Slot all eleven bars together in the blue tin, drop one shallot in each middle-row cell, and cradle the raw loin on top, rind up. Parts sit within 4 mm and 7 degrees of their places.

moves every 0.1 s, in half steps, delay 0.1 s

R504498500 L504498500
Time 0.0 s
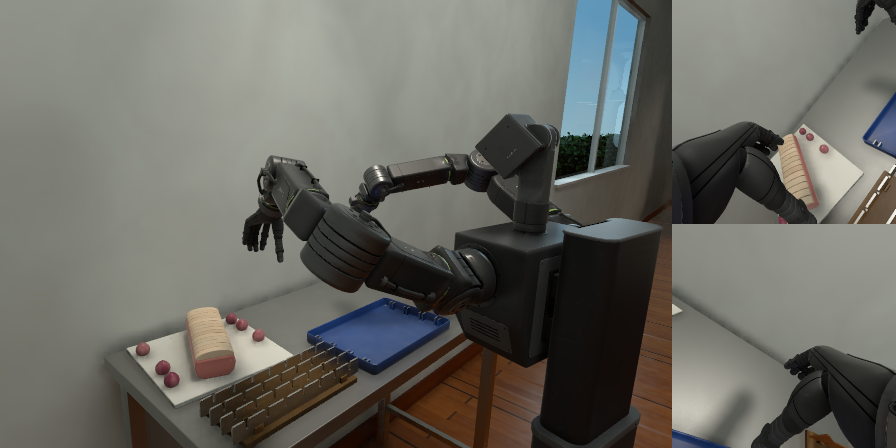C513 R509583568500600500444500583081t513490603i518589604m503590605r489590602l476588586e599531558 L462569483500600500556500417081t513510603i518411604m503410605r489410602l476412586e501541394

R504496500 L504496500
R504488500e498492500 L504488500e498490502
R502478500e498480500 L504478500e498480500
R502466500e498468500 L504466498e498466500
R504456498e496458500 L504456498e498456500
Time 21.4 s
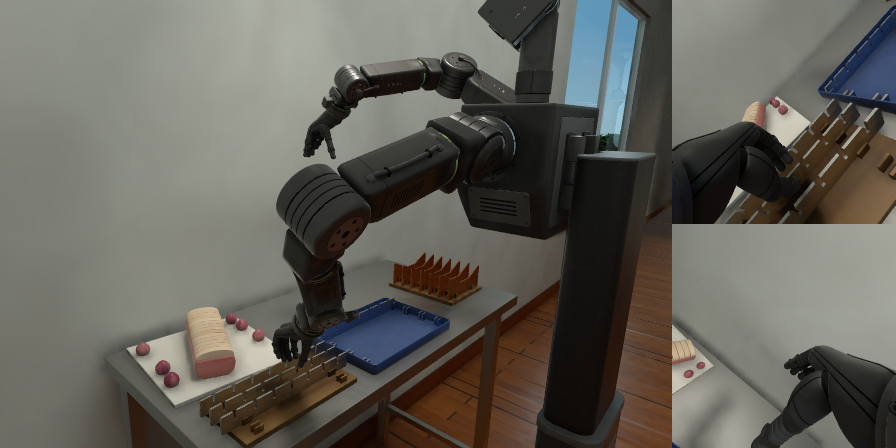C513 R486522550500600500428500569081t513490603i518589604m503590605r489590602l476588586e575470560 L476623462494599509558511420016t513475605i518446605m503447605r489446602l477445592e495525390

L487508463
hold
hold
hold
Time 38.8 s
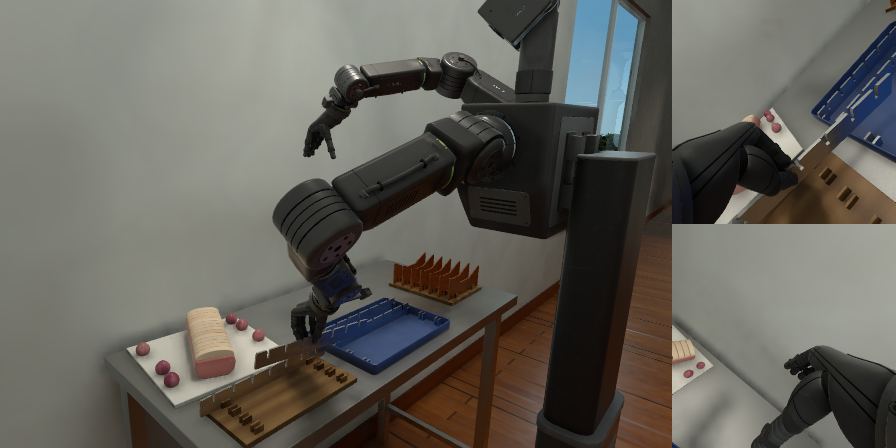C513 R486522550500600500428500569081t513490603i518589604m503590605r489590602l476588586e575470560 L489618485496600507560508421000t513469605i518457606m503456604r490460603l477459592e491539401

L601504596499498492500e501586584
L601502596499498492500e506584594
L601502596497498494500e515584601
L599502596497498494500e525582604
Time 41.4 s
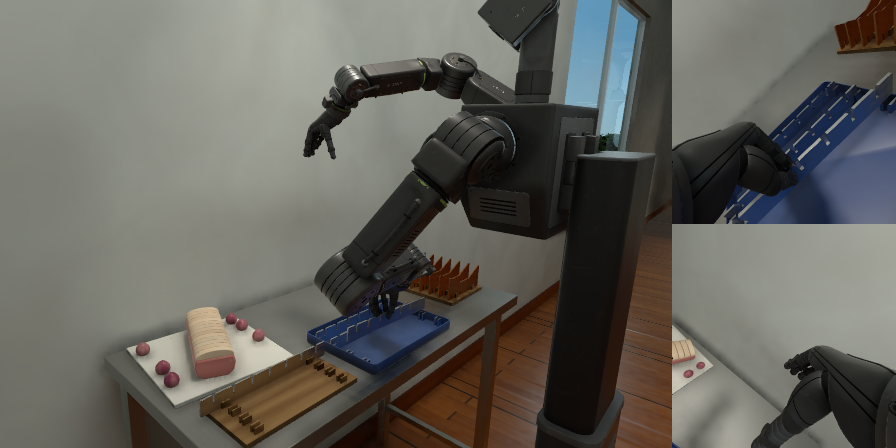C513 R486522550500600500428500569081t513490603i518589604m503590605r489590602l476588586e575470560 L531624526505600505563501423000t513469605i518457606m503456604r490460603l477459592e504571441

L502526500
L506520501
L506512503
L506506503502500498500i499503498r500503498
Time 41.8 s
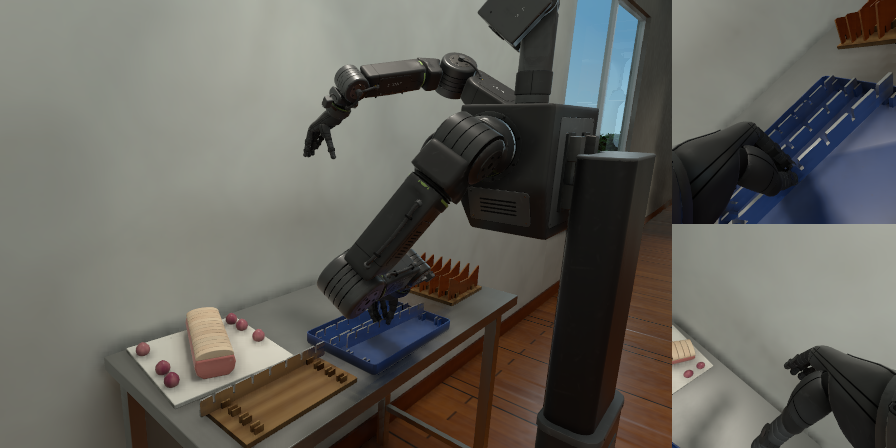C513 R486522550500600500428500569081t513490603i518589604m503590605r489590602l476588586e575470560 L531628526505600505564501423000t513469605i518457606m503456604r490460603l477459592e505572442

L504508502504500498500
L500510498506500495500
L500512496506500495500
L500508496506500495500
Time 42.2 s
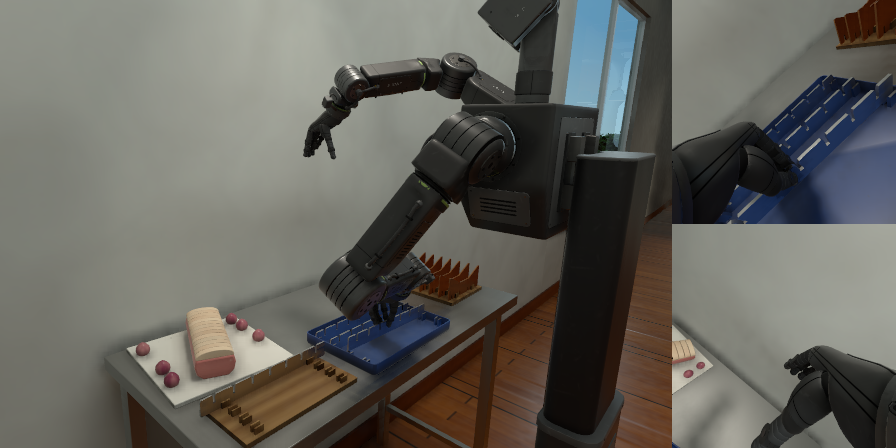C513 R486522550500600500428500569081t513490603i518589604m503590605r489590602l476588586e575470560 L532630526507600507564501423000t513469605i518457606m503456604r489460602l477459592e506572440

hold
hold
hold
L502498500
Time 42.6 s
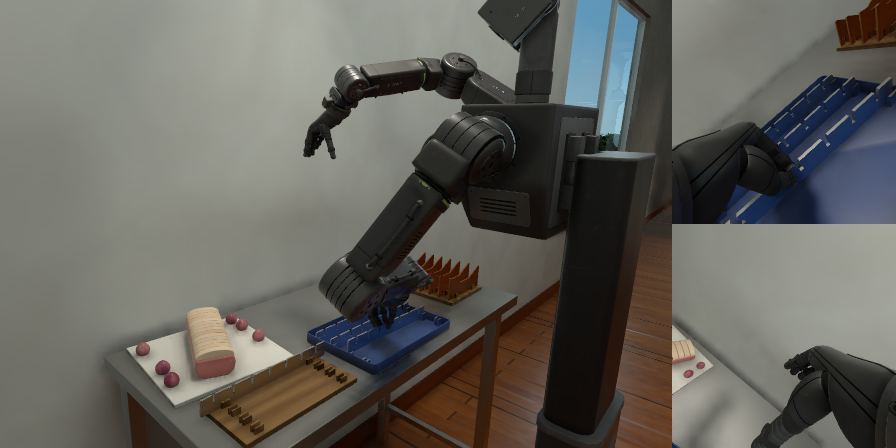C513 R486522550500600500428500569081t513490603i518589604m503590605r489590602l476588586e575470560 L532631526508599509564501423000t512469605i517457606m503456604r489460602l477459592e506572439

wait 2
L502506500500500498500
L502514500502500496500
L502518500503500494500
L500518498
L500512498
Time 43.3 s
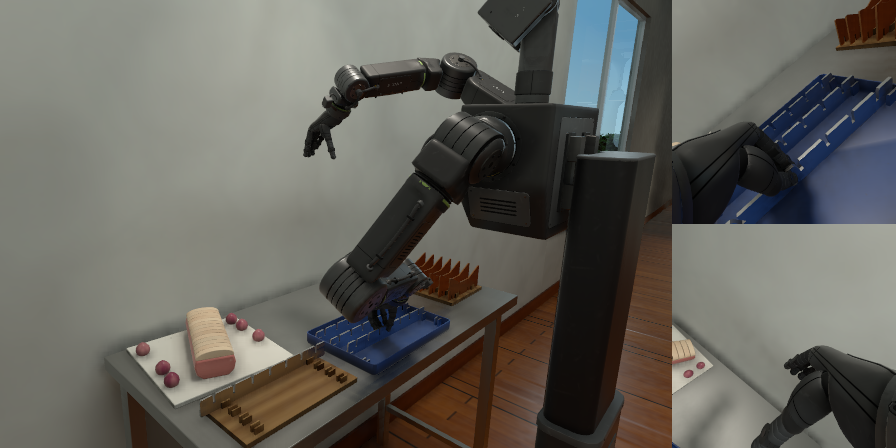C513 R486522550500600500428500569081t513490603i518589604m503590605r489590602l476588586e575470560 L532633526511599510564501423000t512469605i517457606m503456604r489460602l477459592e506573439

Lt501491497i500502499r501502499
Lt500497499i500501500r500501500
Lt500501500i500499500m500499500r500499500
Lt500501500i500498501m500498500r500498500l500498500
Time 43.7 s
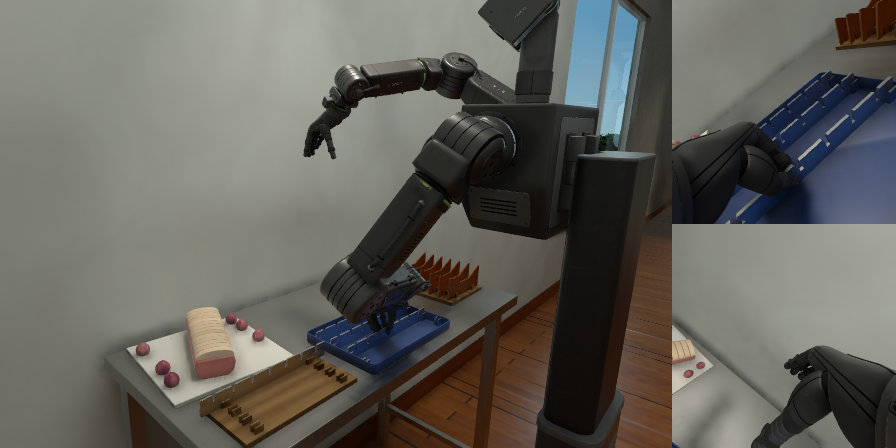C513 R486522550500600500428500569081t513490603i518589604m503590605r489590602l476588586e575470560 L532634526511599510564501423002t512470605i518456606m503456604r489459602l477459592e506573438

Lt500502500m500497500r500498500l500497500
L502500500500502500500t500502500i500497501m500497500r500497500l500496500
Lt500505499i500492500m500494500r500493500l500493500
Lt500506500i500489500m500493501r500491500l500487500
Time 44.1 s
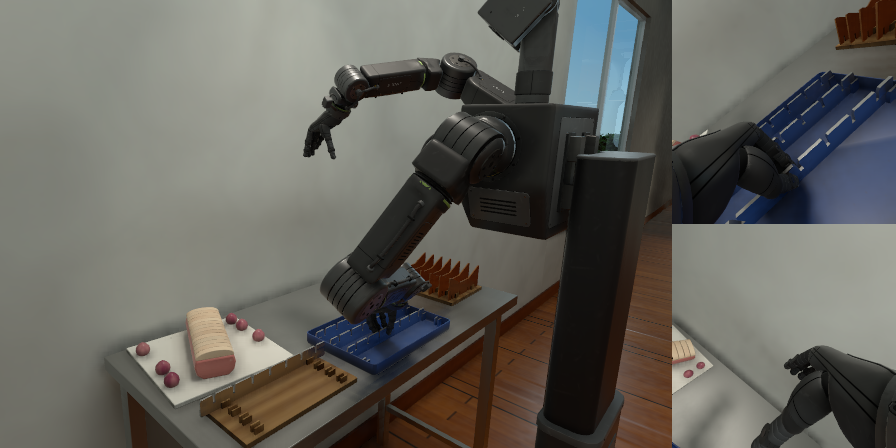C513 R486522550500600500428500569081t513490603i518589604m503590605r489590602l476588586e575470560 L532634526511599510563500423007t512473605i517454607m503453604r489456602l477455592e506573438

Lt500503500i500489500l500490500
Lt501500500i500495499r500493500
Lt500499500i500500499l500498500
Lt500499500
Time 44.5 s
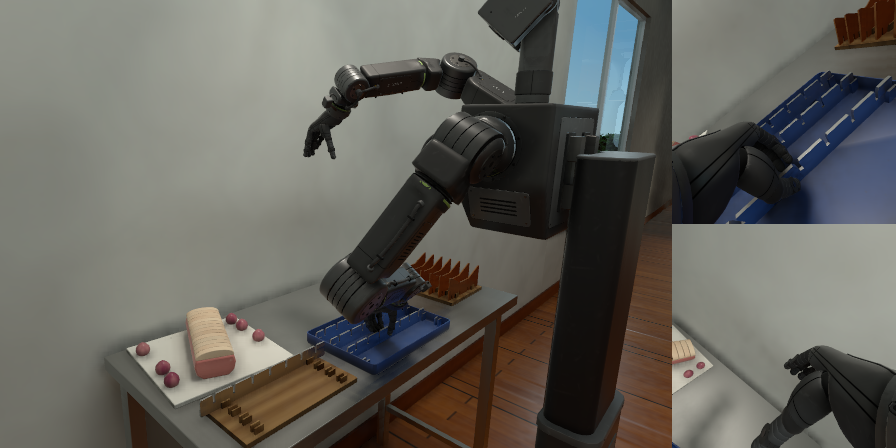C513 R486522550500600500428500569081t513490603i518589604m503590605r489590602l476588586e575470560 L532634526511599510563501422017t513476605i517445606m503447605r489447602l477445592e506572438

hold
hold
L495480494e486488497
L485462485e475480488
L461450467500500502500e461464465
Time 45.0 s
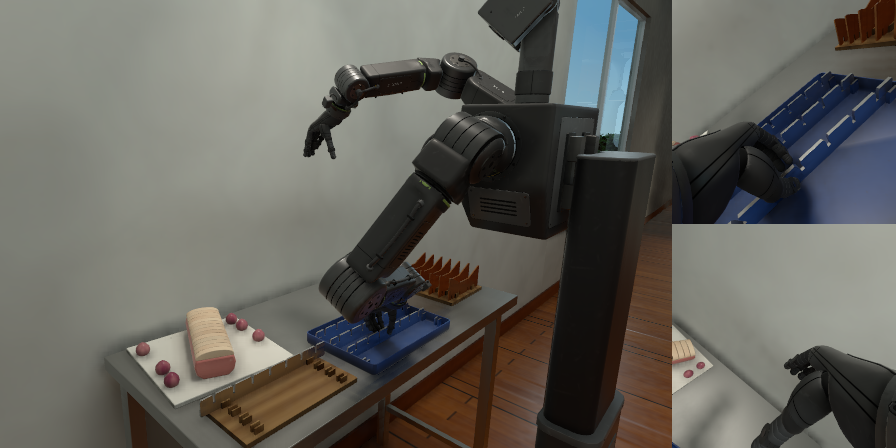C513 R486522550500600500428500569081t513490603i518589604m503590605r489590602l476588586e575470560 L530632525511599510563501422016t513475605i517446605m503447605r489446602l477445592e504571438

L439452447e453454442
L420460433500500504500e449442426
L409472424501502506500e453436418
L405484420499502508500e461432417
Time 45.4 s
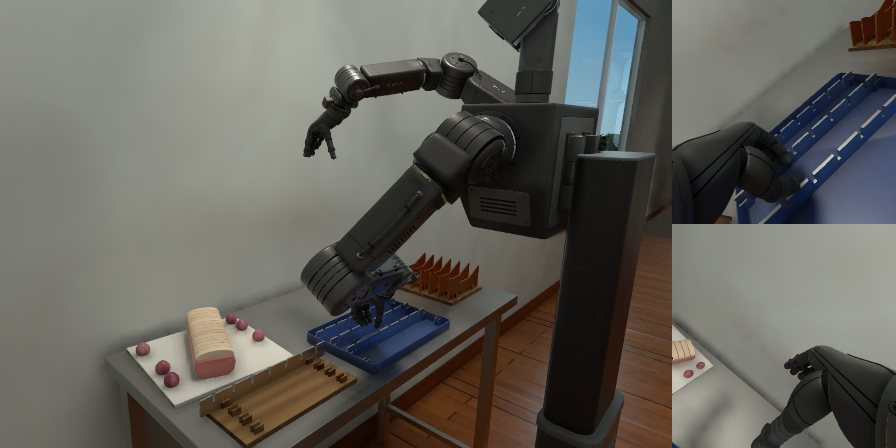C513 R486522550500600500428500569081t513490603i518589604m503590605r489590602l476588586e575470560 L518625515509599510563502422016t513475605i517446605m503447605r489446602l477445592e496562426

L403492418499502508500e469432418
L405494418499502508500e475432424
L405496420499502510500e482432427
L405494420499502512500e488434435
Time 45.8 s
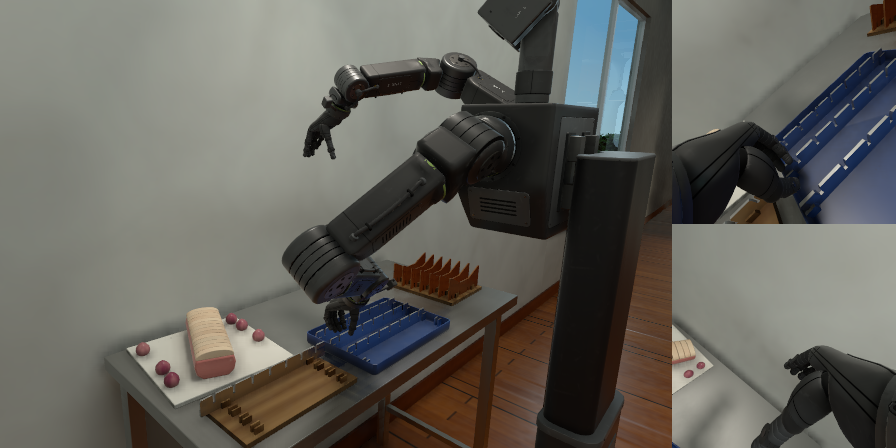C513 R486522550500600500428500569081t513490603i518589604m503590605r489590602l476588586e575470560 L501624501505599510562505421016t512475605i517446605m503447605r489446602l477445592e492550412

L403496420499502512500e493436440
L403496418499502510500e497438444
L403496418499502510500e500440450
L405496418499500508500
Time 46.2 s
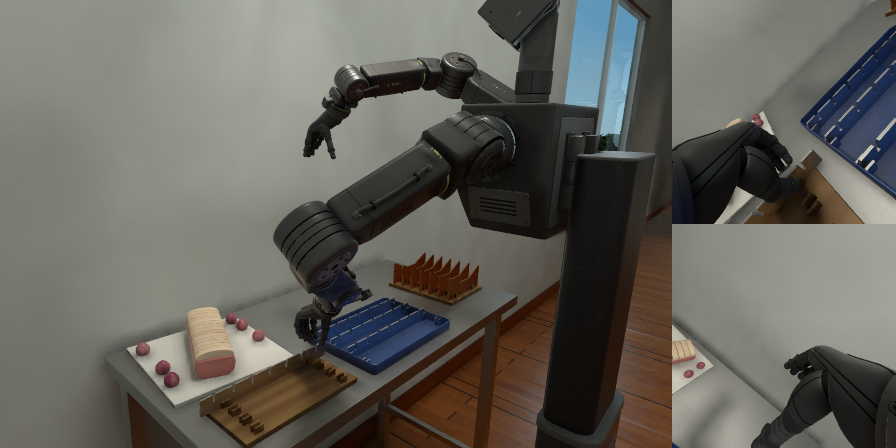C513 R486522550500600500428500569081t513490603i518589604m503590605r489590602l476588586e575470560 L483623487499600509560508420016t512475605i517446605m503447605r489446602l477445592e491539402

L405498420499500508500
L409500424
L415502427
L433504442500500504500
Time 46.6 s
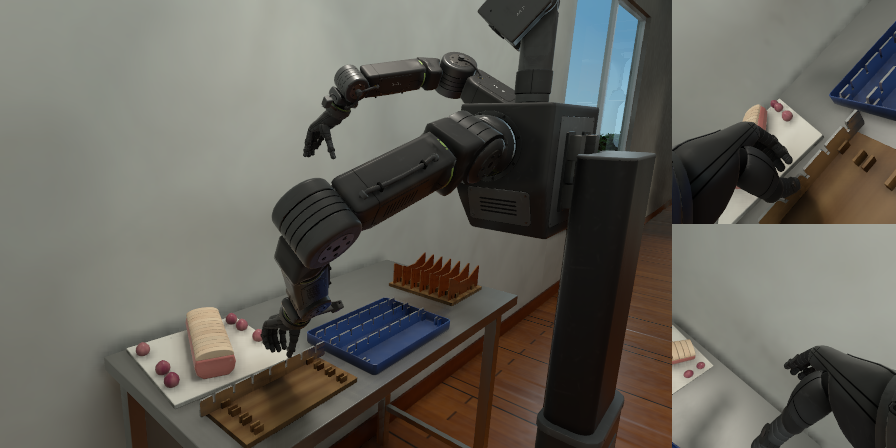C513 R486522550500600500428500569081t513490603i518589604m503590605r489590602l476588586e575470560 L467623474495600509560510420016t512475605i517446605m503447605r489446602l477445592e492532396

L450506458
L474506476
hold
hold
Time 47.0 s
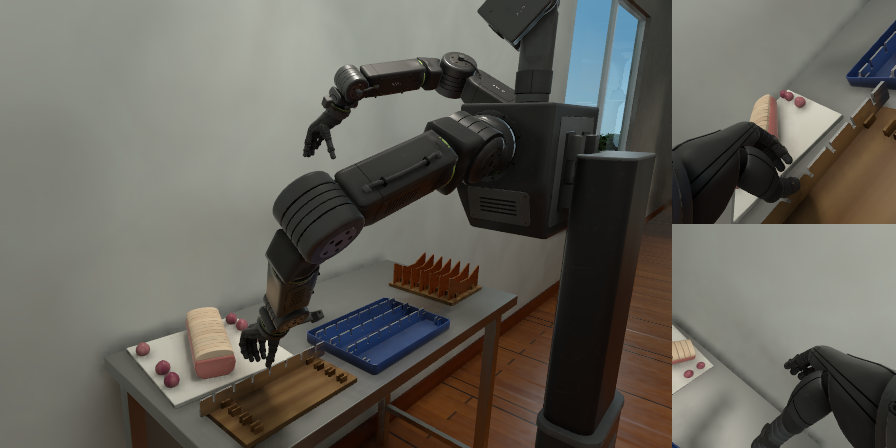C513 R486522550500600500428500569081t513490603i518589604m503590605r489590602l476588586e575470560 L460624468494599509559511420016t512475605i517446605m503447605r489446602l477445592e492530395

hold
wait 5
L502504500498502500500
L502512500
L502520500
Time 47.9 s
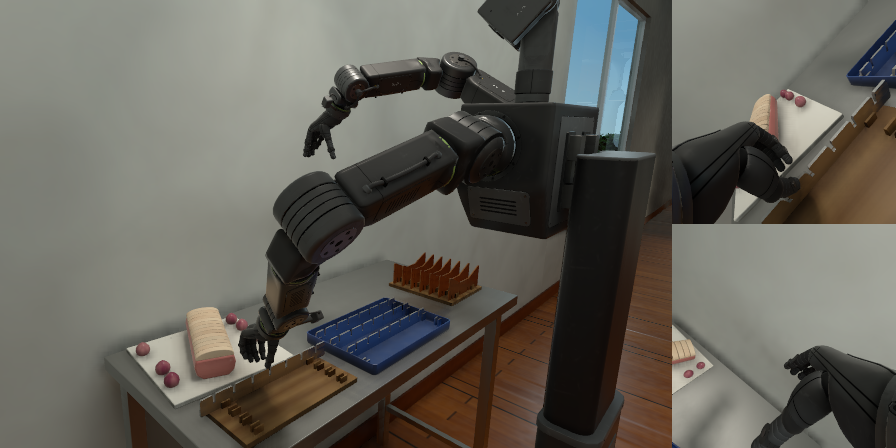C513 R486522550500600500428500569081t513490603i518589604m503590605r489590602l476588586e575470560 L460625468494599508559510420016t512475605i517446605m503447605r489446602l477445592e492531395

L504526500
L504530500
L504530500
L502520500
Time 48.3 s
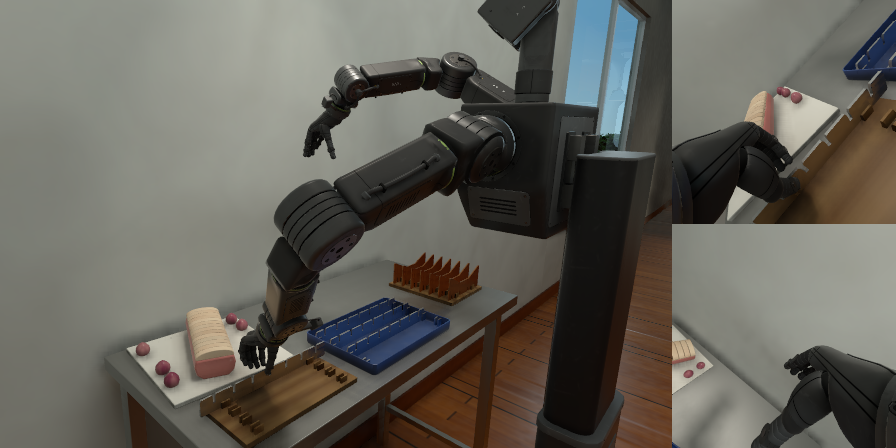C513 R486522550500600500428500569081t513490603i518589604m503590605r489590602l476588586e575470560 L460630468494600508559510420016t512475605i517446605m503447605r489446602l477445592e493535397

hold
hold
Lt500496500i500503500m500502500r500503500l500503500
Lt500494500i500505500m500504500r500505500l500505500
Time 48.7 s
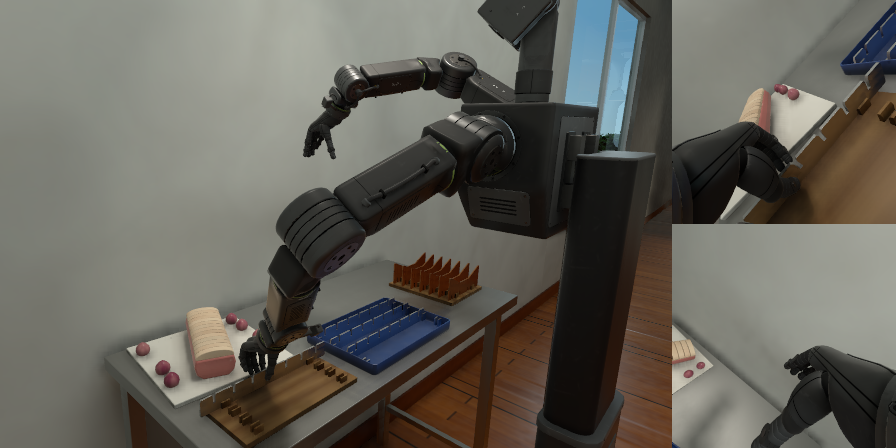C513 R486522550500600500428500569081t513490603i518589604m503590605r489590602l476588586e575470560 L460632468494599508559510420016t513475605i517447605m503447605r489446602l477445592e493536397

Lt500494500i500505500l500505500
Lt500494500i500505500m500504500r501505500l500506500
Lt500494500i500505500m500504500r501505500l500506500
Lt500494500i500505500m500504501r500505500l500506500
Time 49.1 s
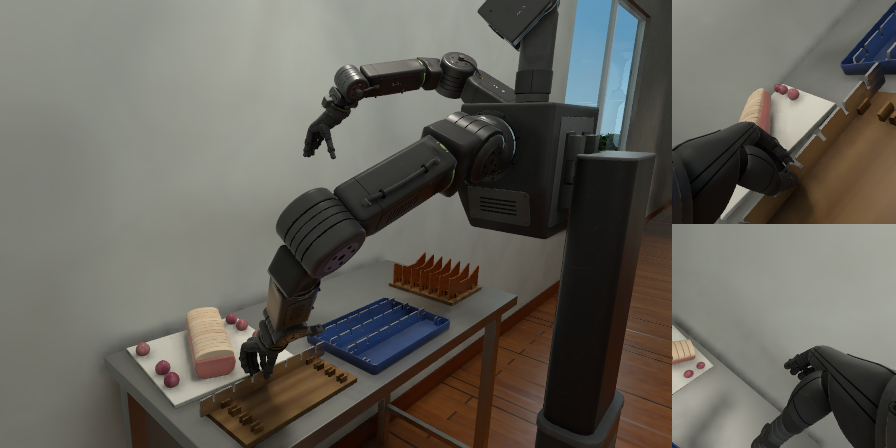C513 R486522550500600500428500569081t513490603i518589604m503590605r489590602l476588586e575470560 L460632468494599508559510420004t513468605i518452606m503452605r490452602l477452592e493536397

L504496500t500499499i500502500m500505500r500505500
L504484500t500500499i500501499m500505500r500504500
L502466500t500492497i500505498m500500499r500505500l500503500
L502442500t501486496i500507498m500500499
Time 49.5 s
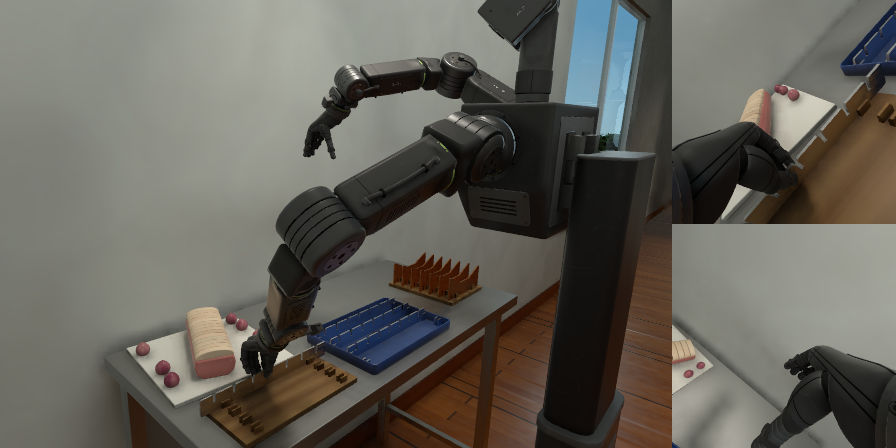C513 R486522550500600500428500569081t513490603i518589604m503590605r489590602l476588586e575470560 L460630468494599508559510420001t513469605i518453605m503456606r490458602l476456592e493535396

L504428500t501485496
L504428500i499507498m500501499r501503499
L504440500i499508497r501504498
L502462500t500488496m501502499
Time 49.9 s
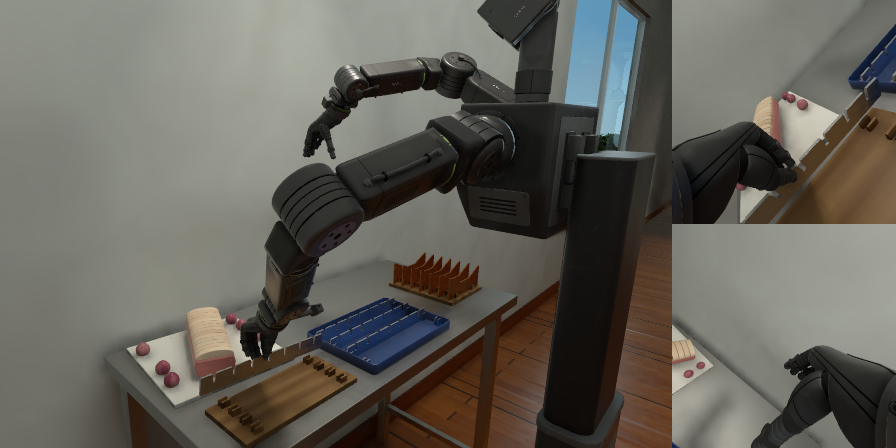C513 R486522550500600500428500569081t513490603i518589604m503590605r489590602l476588586e575470560 L460618468494599508559510420000t513466605i518453606m503455605r489459603l476458592e492526393

hold
hold
hold
L504498500
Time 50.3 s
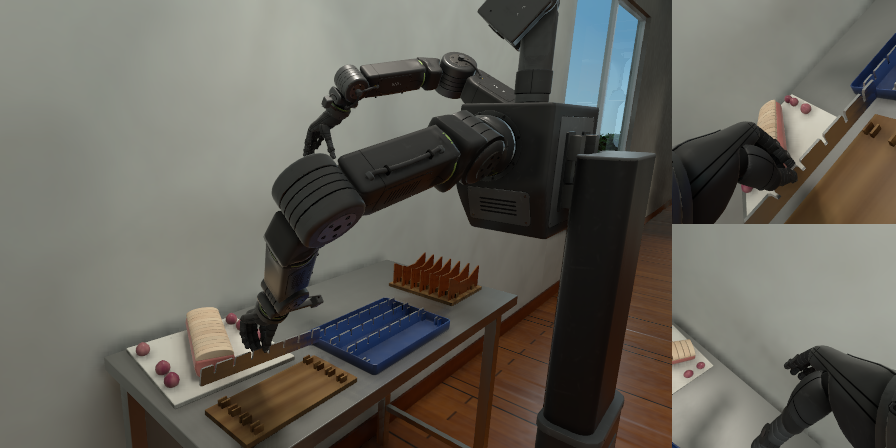C513 R486522550500600500428500569081t513490603i518589604m503590605r489590602l476588586e575470560 L460616468494600508559510420000t513466605i518453606m504455605r489459602l476458592e492525393

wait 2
L517484507
L534474517
L563472535
L589482551500502500500
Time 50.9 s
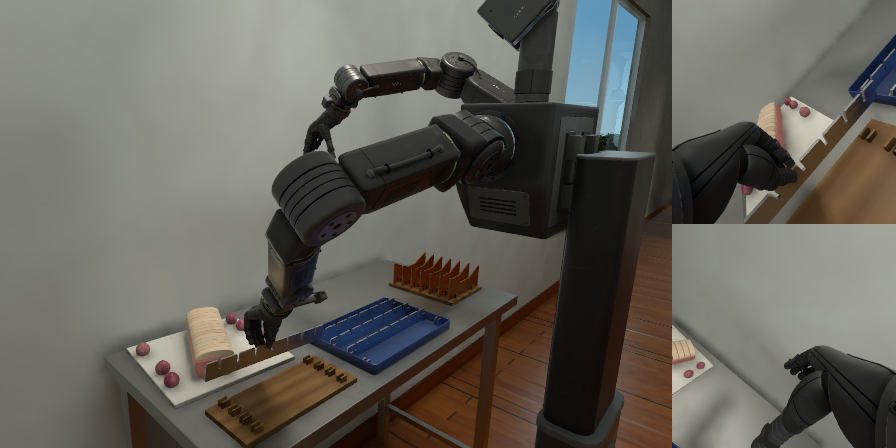C513 R486522550500600500428500569081t513490603i518589604m503590605r489590602l476588586e575470560 L465613471494599508559510420000t513466605i518453606m504455605r489459602l476458592e492524392

L608490561m499500500e492530521
L614496566500502498500e488542529
L616496568502502496500e489550537
L616498568e492560543
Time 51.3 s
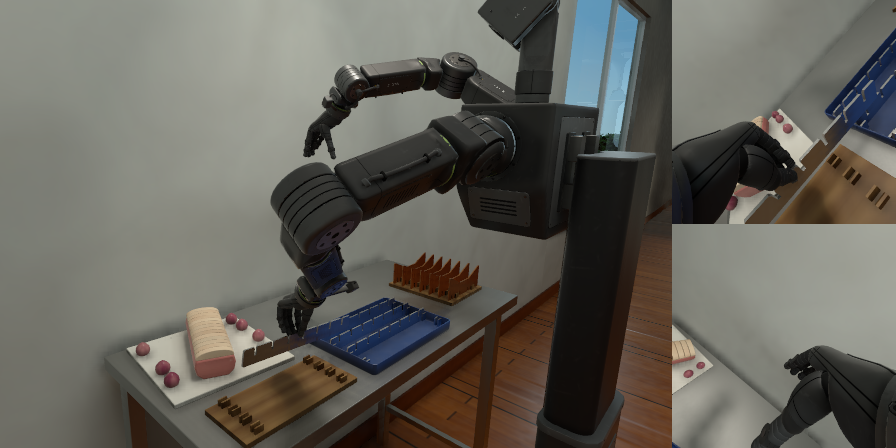C513 R486522550500600500428500569081t513490603i518589604m503590605r489590602l476588586e575470560 L483613482495600508558510419000t513466605i518453606m503455605r489459602l476458592e491530396

L616498566502504496500m501502499
L618500566502504496500
L618498566501506494500
L616498566501506494500
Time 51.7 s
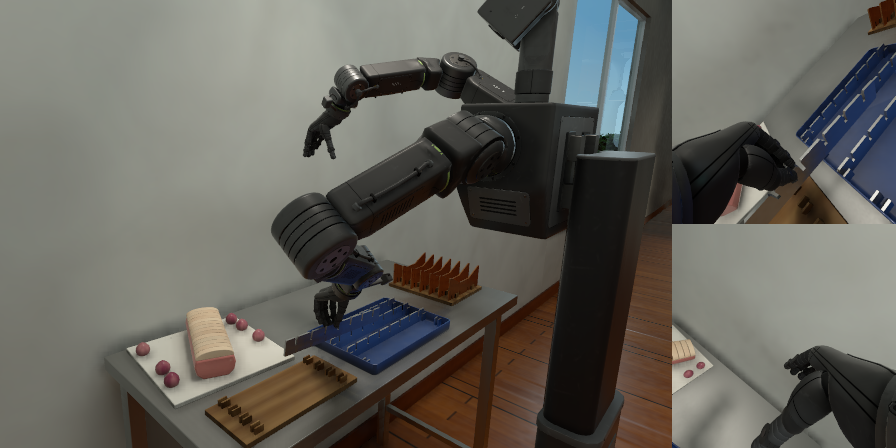C513 R486522550500600500428500569081t513490603i518589604m503590605r489590602l476588586e575470560 L502613493497600509557509418000t513466605i518453606m504455605r489459602l476458592e491542405

L616498566501506494500e513580575
L616498568501504494500e519582585
L616496568e528584590
L616498566502502496500e538582593
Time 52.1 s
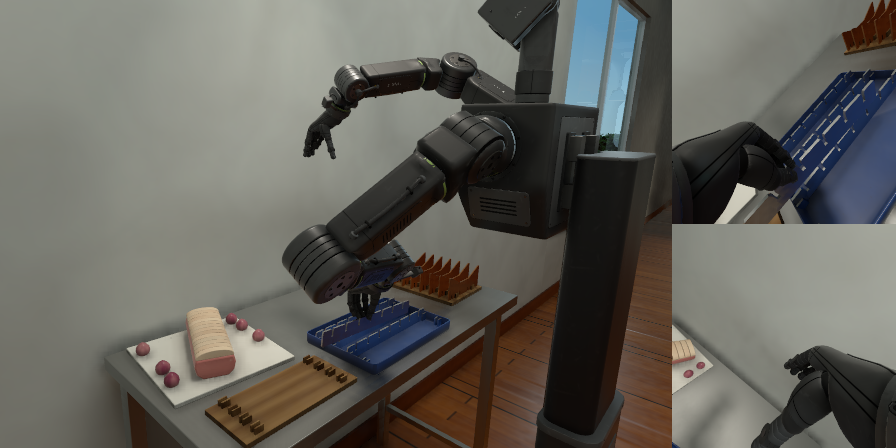C513 R486522550500600500428500569081t513490603i518589604m503590605r489590602l476588586e575470560 L522613505501600510555507417000t513466605i518453606m504455605r489459602l476458592e494557418

L610508563e546576588
L601520555502502498500e551566580
L574532540500502498500
L546538524
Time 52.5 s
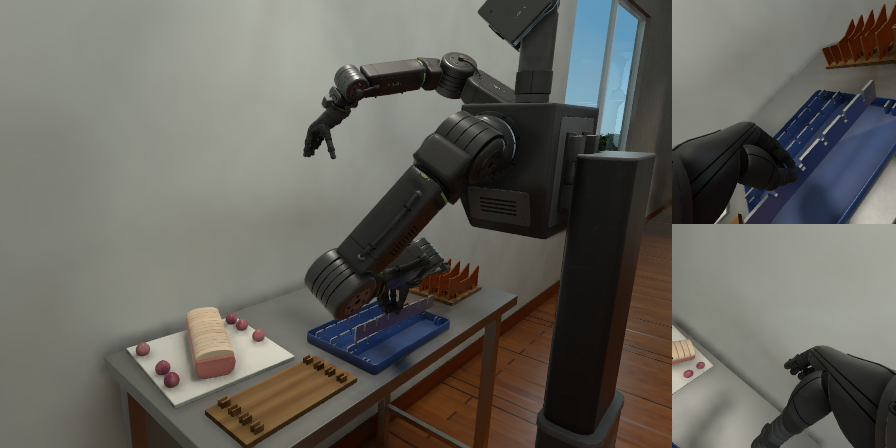C513 R486522550500600500428500569081t513490603i518589604m503590605r489590602l476588586e575470560 L539615515502599510554507416000t513466605i518453606m504455605r489459602l476458592e502569432

L521530510
hold
hold
hold
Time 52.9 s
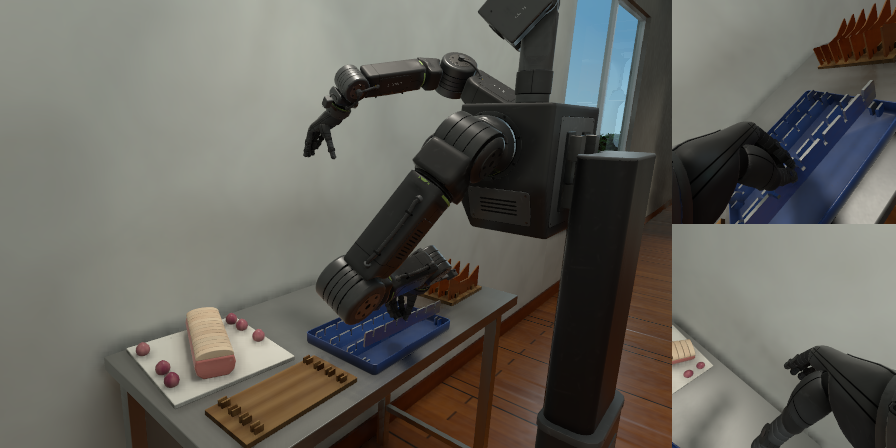C513 R486522550500600500428500569081t513490603i518589604m503590605r489590602l476588586e575470560 L542619516503599510554507416000t513466605i518453606m504455605r489459602l476458592e504571434

hold
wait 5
L502504498
L502510498500500498500t499488496i499509497m500501500
L502514498
